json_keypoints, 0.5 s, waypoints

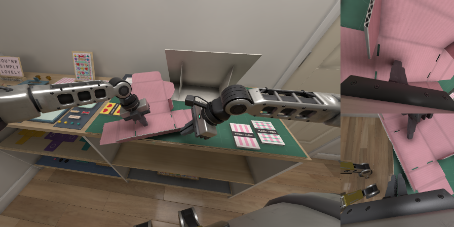R 355 -132 84, 27 48 -83, 96 -22 19, 5. L 483 15 24, 0 -26 -97, -2 -97 26, 0. Base. Head -14 45. Camera 116 -19 436, 69 -17 -71, -24 -97 0
{"right": {"points": [322.0, -189.7, 183.9, 343.0, -129.4, 81.5, 366.5, -134.7, 86.2]}, "left": {"points": [482.9, 46.2, 139.9, 483.1, 5.5, 26.5, 483.4, 24.8, 21.4]}, "base": [0.0, 0.0, 0.000], "head": [-0.238, 0.786]}

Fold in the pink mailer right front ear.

{"right": {"points": [336.0, -241.8, 137.1, 355.5, -169.2, 43.0, 374.5, -175.3, 44.4]}, "left": {"points": [483.6, 45.6, 125.0, 483.1, 5.4, 11.5, 483.5, 24.8, 6.4]}, "head": [-0.236, 0.785]}
